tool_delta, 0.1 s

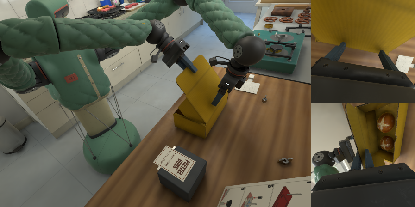R 89 363 575, 61 65 -45, -52 76 39, 12. L 195 464 533, -26 95 19, 59 1 81, 100. Base. Camera 1402, -10 66 75, 99 15 0

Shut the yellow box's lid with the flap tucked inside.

R500500500500500500488 L500500500 B500500500
